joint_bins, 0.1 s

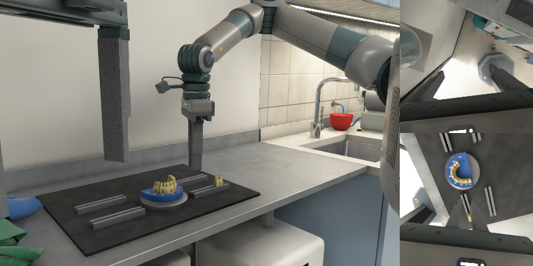R joints 120 26 -123 114 -71 64 40, 537 -116 95, 1 0 -100, 57 -82 0, 23. L joints -5 127 12 118 125 -78 30, 430 436 254, 0 0 -100, 0 -100 0, 128. Torso joints 692. Base. Camera 233 643 336, 35 -92 -19, -93 -36 0

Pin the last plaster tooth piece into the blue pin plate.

127 135 127 134 124 129 110 46 128 128 128 128 128 128 128 255 128 128 128 128
